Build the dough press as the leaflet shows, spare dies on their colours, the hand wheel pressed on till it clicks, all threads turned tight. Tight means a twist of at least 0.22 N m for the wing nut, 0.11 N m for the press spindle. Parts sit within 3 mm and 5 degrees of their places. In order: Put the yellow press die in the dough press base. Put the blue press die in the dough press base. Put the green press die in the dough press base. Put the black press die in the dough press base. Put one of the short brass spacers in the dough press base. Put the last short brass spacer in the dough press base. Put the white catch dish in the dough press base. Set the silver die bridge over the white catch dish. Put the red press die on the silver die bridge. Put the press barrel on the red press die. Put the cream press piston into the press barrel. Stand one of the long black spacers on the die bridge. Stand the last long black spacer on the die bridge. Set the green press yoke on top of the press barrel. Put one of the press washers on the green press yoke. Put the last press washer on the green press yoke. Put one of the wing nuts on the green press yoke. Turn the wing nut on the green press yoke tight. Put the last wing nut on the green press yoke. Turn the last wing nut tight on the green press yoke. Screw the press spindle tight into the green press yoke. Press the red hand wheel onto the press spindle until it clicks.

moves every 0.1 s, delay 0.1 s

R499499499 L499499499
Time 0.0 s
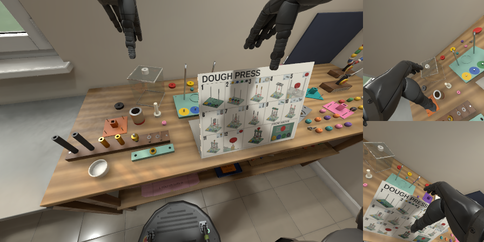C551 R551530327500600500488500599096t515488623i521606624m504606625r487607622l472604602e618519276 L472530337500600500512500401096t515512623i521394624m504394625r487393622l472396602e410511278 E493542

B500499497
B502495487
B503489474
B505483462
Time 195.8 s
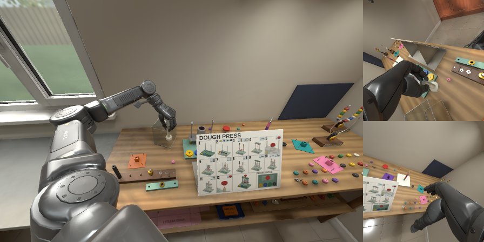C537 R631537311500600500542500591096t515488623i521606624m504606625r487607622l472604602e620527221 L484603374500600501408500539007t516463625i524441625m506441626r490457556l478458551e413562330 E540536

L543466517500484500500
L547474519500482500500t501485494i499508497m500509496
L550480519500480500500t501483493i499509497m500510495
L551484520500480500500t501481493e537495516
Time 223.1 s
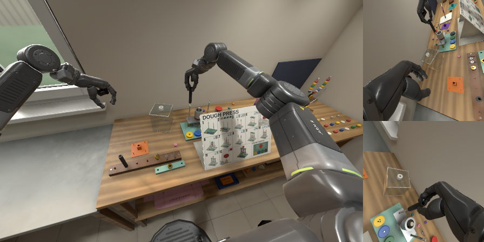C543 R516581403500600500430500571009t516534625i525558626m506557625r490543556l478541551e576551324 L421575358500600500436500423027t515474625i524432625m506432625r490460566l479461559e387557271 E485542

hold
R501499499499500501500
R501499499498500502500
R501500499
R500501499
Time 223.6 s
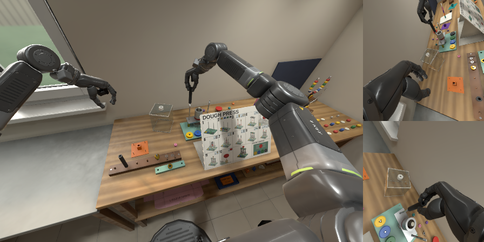C543 R516581403498600499430500571009t516534625i525558626m506557625r490543556l478541551e576551324 L422575358500600500436500423027t515474625i524432625m506432625r490460566l479461559e387557272 E485542

R500503498
R500504498
R501505499
R501505499
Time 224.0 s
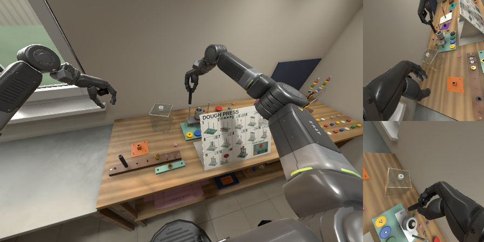C543 R516583403498600499429500571009t516534625i525558626m506557625r490543556l478541551e576552324 L422575358500600500436500423027t515474625i524432625m506432625r490460566l479461559e387557271 E485542

R501505499
R500505498
R500505498
R500505498
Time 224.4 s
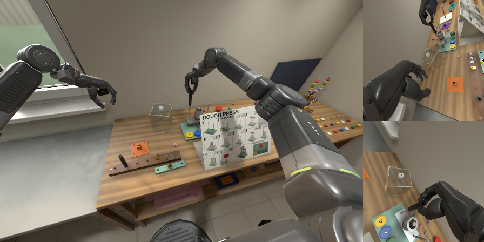C543 R516585403498600499429500571009t516534625i525558626m506557625r490543556l478541551e577553324 L422575358500600500436500423027t515474625i524432625m506432625r490460566l479461559e387557271 E485542

R500504499
R500504499
hold
hold
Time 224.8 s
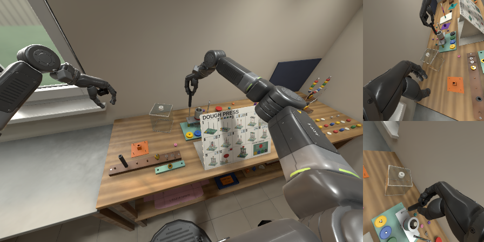C543 R516588403498600499430500571009t516534625i525558626m506557625r490543556l478541551e577555324 L422575358500600500436500423027t515474625i524432625m506432625r490460566l479461559e387557272 E485542

hold
R500509498
R500520498
R501530498
R501531499e502512499
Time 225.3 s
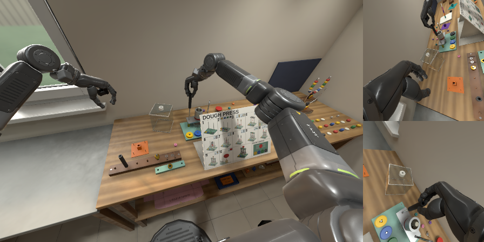C543 R516592403498600498430500571009t516534625i525558626m506557625r490543556l478541551e578557324 L422575358500600500436500423027t515474625i524432625m506432625r490460566l479461559e387557272 E485542

R501534499
R500533499
R500533498m500499499
R500530498
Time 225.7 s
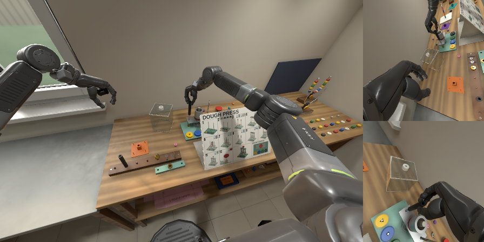C543 R516605403498600498429500571009t516534625i525558626m506557625r490543556l478541551e578562323 L422575358500600500436500423027t515474625i524432625m506432625r490460566l479461559e387557271 E485542

R500522499
R500514499
R500505499
Rt504516495i496486495m500498500
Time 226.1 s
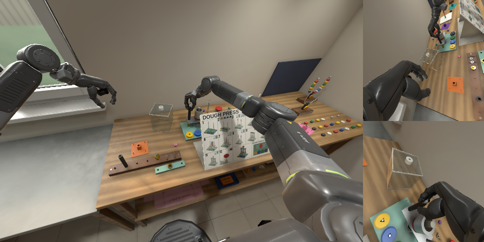C543 R516615403498600498430500571009t515534625i525558626m506557625r490543556l478541551e578567323 L422575358500600500436500423027t515474625i524432625m506432625r490460566l479461559e387557271 E485542

hold
hold
R500500499t502508497i499492497m500499499
Rt499500500i501500500m500500499
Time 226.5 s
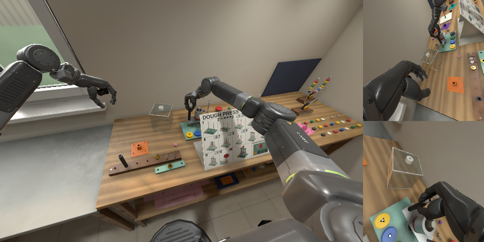C543 R516616403498600499429500571009t516534625i524559626m506557625r490543556l478541551e578568323 L422575358500600500436500423027t515474625i524432625m506432625r490460566l479461559e387557272 E485542

Rt500499500i501501500m500501500
Rt500499500i500502500m500502500
Rt500498500i500502500m500503501
Rt500497500i499502500m500504500
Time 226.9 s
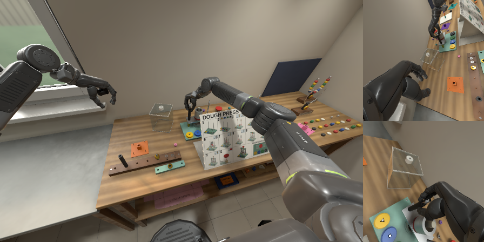C543 R516616403498600499430500571012t515532625i525561626m506558625r490543556l478541551e578568323 L422575358500600500436500423027t515474625i524432625m506432625r490460566l479461559e387557272 E485542

Rt500493500i499508499m500509500r500498504l500500502
R500497498m500508500l500499503
R500487498r500498507l501498506
R500474498l500499503
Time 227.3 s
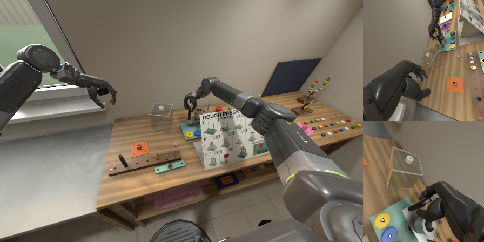C543 R516616403498600498429500571026t515526625i524567625m506567625r490541559l478541553e578568323 L422575358500600500436500423027t515474625i524432625m506432625r490460566l479461559e387557272 E485542

R494461494r500500504
R487459486r500500502l500500502e502479502
R473472475i500499500r500500502
R463492465r500500502
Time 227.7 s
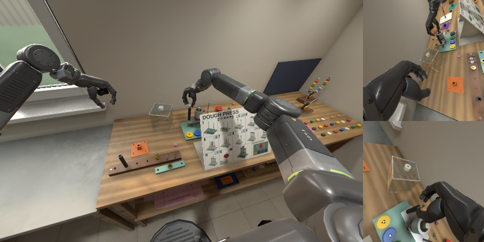C543 R513603401498600499429499571029t515525625i524569625m506568625r490541564l478540556e579562323 L422575358500600500436500423027t515474625i524432625m506432625r490460566l479461559e387557271 E485542

R456506459500500499500l501500502
R455508459
R456509460
R456509460e484502504
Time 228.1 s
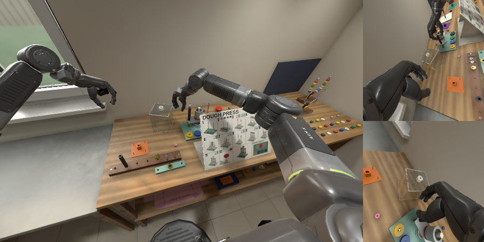C543 R497603386499600499430500571029t515525625i524568625m506568625r490541566l479540559e578562324 L421575358500600500436500423027t515474625i524432625m506432625r490460566l479461559e387557272 E485542

R455510458e480502505
R456509459e476504505
R456509459e472504505
R456509459501500500500
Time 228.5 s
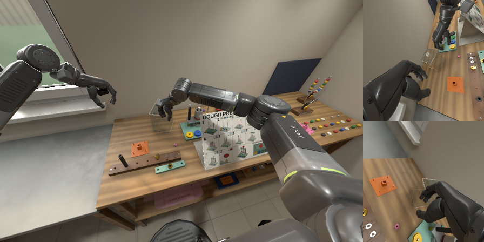C543 R480607370499600499430500571029t515525625i524568625m506568625r490541566l479540559e571563325 L422575358500600500436500423027t515474625i524432625m506432625r490460566l479461559e387556272 E485542

R457509459
R457509459
R456509459
R456510459
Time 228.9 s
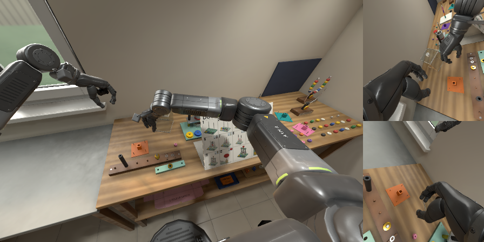C543 R462611354499600500430500571029t515525625i524568625m506568625r490541566l479540559e558565326 L422575358500600500436500423027t515474625i524432625m506432625r490460566l479461559e388556272 E485542

R457509460e457503496
R458509460500500499500
R459508461
R461509463
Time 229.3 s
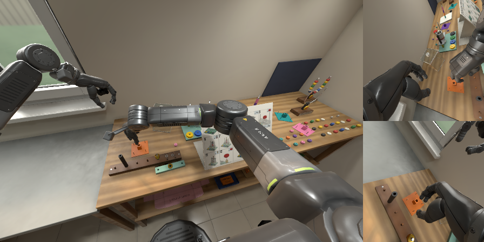C543 R444616338500600500430500571029t515525625i524568625m506568625r490541566l479540559e541567325 L422575358500600500436500423027t515474625i524432625m506432625r490460566l479461559e388556272 E485542

R470510472
R482510482
R493506492
R499502496
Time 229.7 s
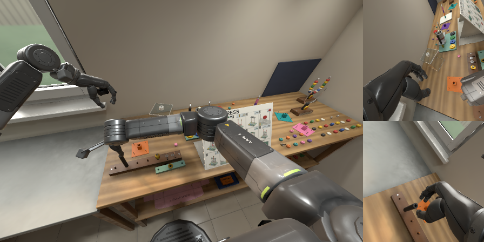C543 R431620327501600500430501571029t515525625i524568625m506568625r490541566l479540559e528570321 L422575358500600500436500423027t515474625i524432625m506432625r490460566l479461559e388556272 E485542

hold
hold
hold
hold
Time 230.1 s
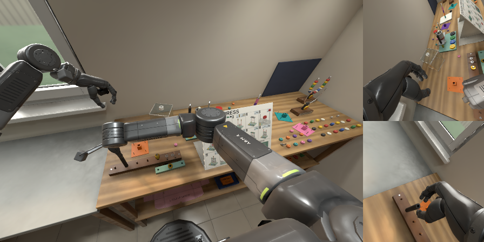C543 R430621326500600500430500571029t515525625i524568625m506568625r490541566l479540559e527571320 L422575358500600500436500423027t515474625i524432625m506432625r490460566l479461559e388556272 E485542

hold
R502498501
hold
hold
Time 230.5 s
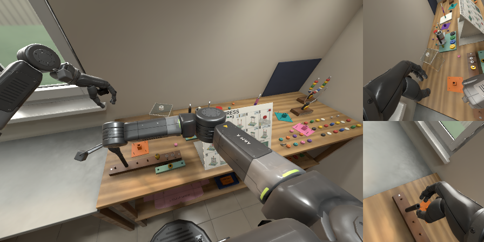C543 R430621326501600500430500571029t515525625i524568625m506568625r490541566l479540559e527571320 L422575358500600500436500423027t515474625i524432625m506432625r490460566l479461559e388556272 E485542

R502499499
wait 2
R501506499
R501512498500499501500
R502515498
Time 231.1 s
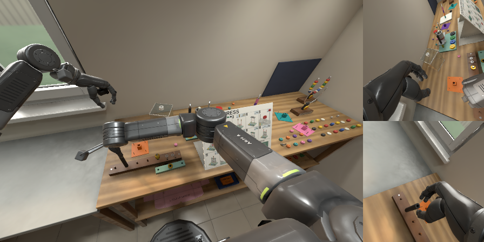C543 R431621326500600500430500571029t515525625i524568625m506568625r490541566l479540559e527571320 L422575358500600500436500423027t515474625i524432625m506432625r490460566l479461559e388556272 E485542

R502513499
R502512499e498505498
R501510499e498501499
R501506499e498501499
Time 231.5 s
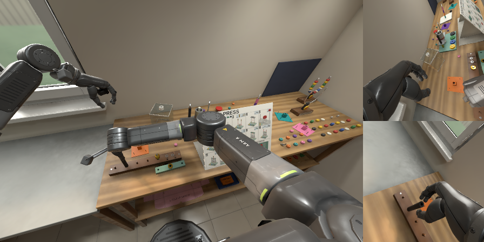C543 R431628326500600500429500571029t515525625i524568625m506568625r490541566l479540559e528574320 L422575358500600500436500423027t515474625i524432625m506432625r490460566l479461559e388556272 E485542

hold
hold
hold
R501499499500501500500t500506500i500495500m500495500
hold
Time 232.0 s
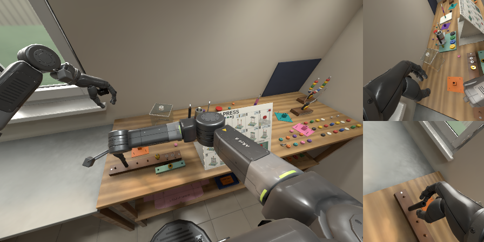C543 R431629326500600500429500571029t515525625i524568625m506568625r490541566l479540559e527575320 L422575358500600500436500423027t515474625i524432625m506432625r490460566l479461559e388557272 E485542

Rt500506500i500495500m500495500
Rt500506500i500495500m500495500
Rt500505500i500495500m500495500
Rt500506500i500495500m500495500
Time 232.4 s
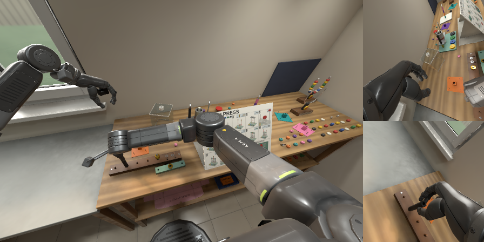C543 R431630326500600500430500571014t515533625i524561625m506561626r490541566l479540559e527575319 L422575358500600500436500423027t515474625i524432625m506432625r490460566l479461559e388557272 E485542

Rt500501500i500495500m500499500
Rt500506498i499498499m500497499
Rt501514495i498495498m500494497r500500498l500500498
Rt502520493i498493497m499492496r500500497
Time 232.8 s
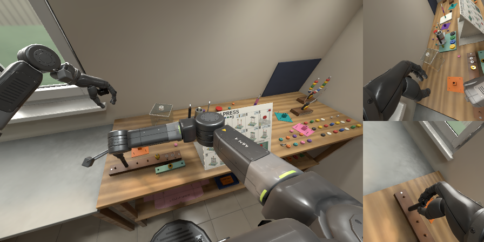C543 R431629326500600500430500571010t515534625i524559626m506560626r490541566l479540559e527575319 L422575358500600500436500423027t515474625i524432625m506432625r490460566l479461559e388557272 E485542

Rm499492496l501500497
Ri499490497m499491496r500500497
Rr500500497l501500498
Rt502518493i498490496m500491496r500500497l500500498
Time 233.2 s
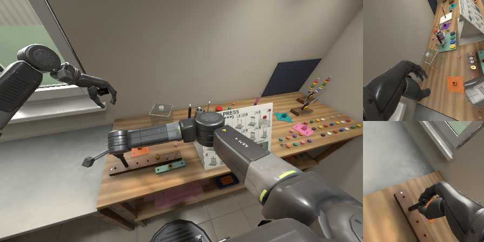C543 R431630326500600500430500571008t515536624i524559626m506559625r490541562l479540556e527575319 L422575358500600500436500423027t515474625i524432625m506432625r490460566l479461559e388557272 E485542

Rt502519493r500500497l500500498
R502493499m500491496l500500498
R502482500i498490496r500501497l500501498
R510475506t503520492l500501498
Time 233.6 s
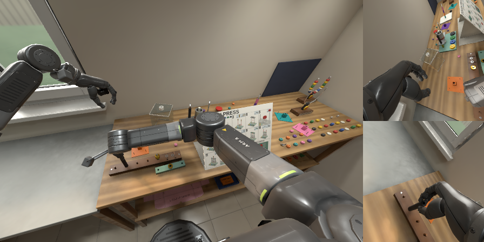C543 R431628326500600500430500571008t515536624i524559625m506558625r490540559l479540553e527575319 L422575358500600500436500423027t515474625i524432625m506432625r490460566l479461559e388557272 E485542

R523474516
R536477525500499500500r499501499l500501499
R543480530e542487513
R546482531e544486511
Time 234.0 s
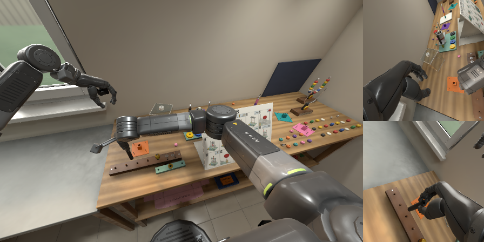C543 R439620332500600500429500571007t515537624i525559625m506559625r490541557l479541552e536570323 L422575358500600500436500423027t515474625i524432625m506432625r490460566l479461559e388557272 E485542

R546482531t502519493i497489496r500501499
R544482531
R545482532
R545482532
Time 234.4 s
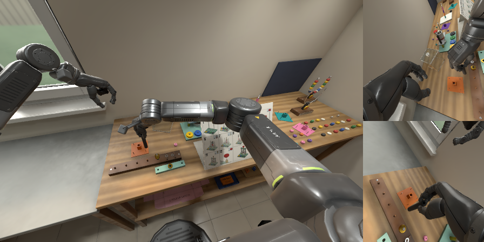C543 R458612346500600500429500571007t515536624i524559625m506559625r490542556l478542551e553565326 L422575358500600500436500423027t515474625i524432625m506432625r490460566l479461559e388556272 E485542

R546482532
R545483531e536489496
R545483531e533488495
R545482531
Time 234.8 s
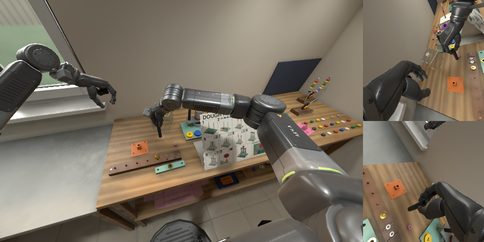C543 R474606357500600500429500570007t515536624i524559625m506559625r490543556l478542551e569562326 L422575358500600500436500423027t515474625i524432625m506432625r490460566l479461559e387556272 E485542

R545483531
R545482532
R545482532
R544483530
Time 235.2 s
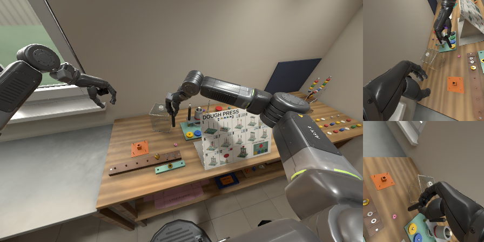C543 R494598372500600500429500570007t515536624i524559625m506559625r490543556l478542551e582559323 L422575358500600500436500423027t515474625i524432625m506432625r490460566l479461559e387557272 E485542

R544482531e517493493
R544482531501501500500e513491495
R543482530
R544483530
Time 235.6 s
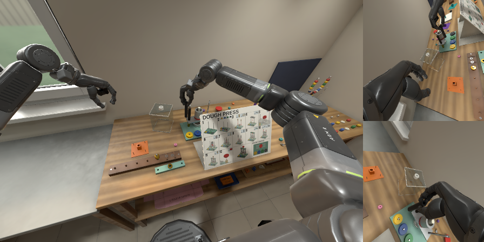C543 R512592385500600500430499571007t515536624i524559625m506559625r490543556l478542551e589556320 L421575358500600500436500423027t515474625i524432625m506432625r490460566l479461559e387556272 E485542

R545483531500500499500
R544483531
R543482531
R542482530
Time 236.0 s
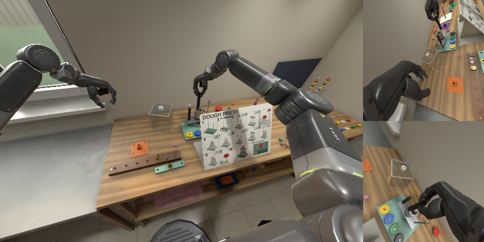C543 R530585398500600500430500571007t515536624i524559625m506559625r490543556l478542551e590554319 L421575358500600500436500423027t515474625i524432625m506432625r490460566l479461559e387556272 E485542

R541483529
R535488524
R525495516
R513501508
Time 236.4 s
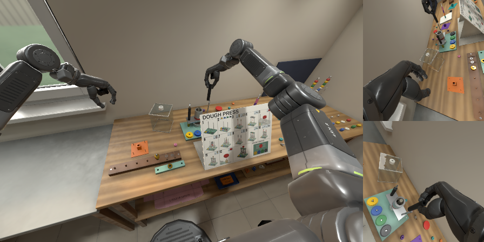C543 R545580409500600500430500571007t515536624i524559625m506559625r490543556l478542551e585550321 L421575358500600500436500423027t515474625i524432625m506432625r490460566l479461559e387556272 E485542

hold
R501499499
R500498498
hold
